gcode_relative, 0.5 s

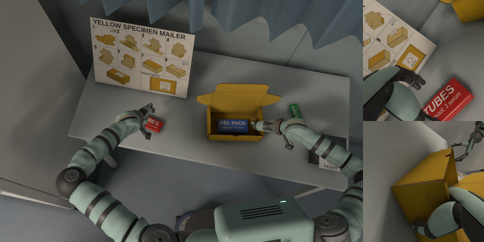R 520 -194 821, 47 -5 -88, 15 99 2, 5, tips 13 30 104, 18 47 105, 4 48 103. L 560 272 865, 0 1 -100, -88 47 0, 69, tips 12 2 104, 18 -80 105, 3 -80 105. Base. Camera 94 168 2070, 35 -3 -94, -7 -100 0

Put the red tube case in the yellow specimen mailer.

T1 G91 G1 X0.0 Y0.0 Z0.0 A0.0 B0.0 C0.0 S0.0
T2 G91 G1 X-0.1 Y-1.6 Z-20.2 A-0.5 B-0.4 C0.5 S65.8
T2 M100 (thumb) 0.9 -2.6 -0.1
T2 M100 (index) 0.0 1.4 0.0
T2 M100 (middle) 0.0 1.9 0.0
